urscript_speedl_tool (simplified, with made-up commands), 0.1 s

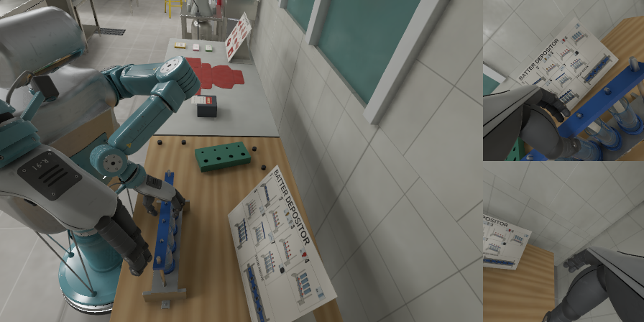R -141 314 168, 0 100 0, 91 0 -41, 96, tips 15 -12 123, 21 106 124, 4 106 125. L -151 638 435, 3 100 0, -99 3 -13, 40, tips 15 -19 124, 24 -74 126, 7 -75 125. Base. Camera 856, 8 69 72, 99 -11 0

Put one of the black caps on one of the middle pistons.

right: speedl(in_tool([0.000, 0.000, 0.000, 0.00, 0.00, 0.00]), a=5)
right: rq_move(0)
right: set_thumb([0.000, 0.000, 0.000])
right: set_index([0.000, 0.000, 0.000])
right: set_middle([0.000, 0.000, 0.000])
left: speedl(in_tool([0.000, -0.001, -0.030, 0.00, 0.00, 0.00]), a=5)
left: rq_move(147)
left: set_thumb([0.000, 0.000, 0.000])
left: set_index([0.000, 0.000, 0.000])
left: set_middle([0.000, 0.000, 0.000])
set_base([0.000, 0.000, 0.00])
